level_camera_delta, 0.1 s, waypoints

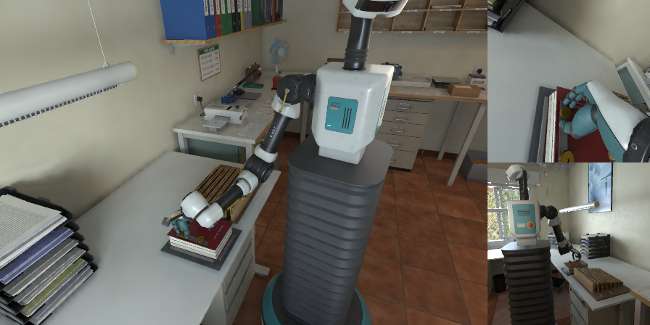R -267 768 770, 1 100 0, -68 1 73, 32, tips 14 23 124, 24 70 125, 6 71 126, -10 41 63, -22 40 57. Base. Camera 864, -2 51 86, 100 4 0

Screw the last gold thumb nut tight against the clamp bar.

R500500501499400500499t500500500i500501500m500499500r500500503l500500501 B500500500
